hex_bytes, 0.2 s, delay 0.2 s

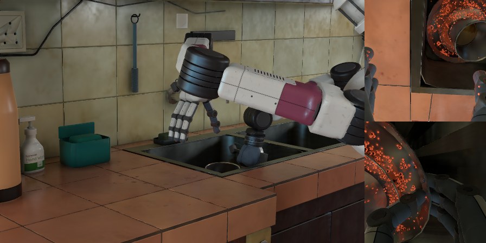R 202 551 1819, -14 99 -7, 71 15 68, 0, tips 0 -8 144, 23 3 145, 0 8 146, -23 5 146. L 44 325 1629, 0 100 0, 73 0 68, 126, tips 0 76 145, 23 -74 147, 0 -74 147, -23 -74 147. Camera 590, 0 18 98, 100 -1 0

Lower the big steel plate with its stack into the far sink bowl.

800800800800800800F218007DE7F780082A7FB8008217FC8008287FD800800800800800800000800800800800800800800800800800800800
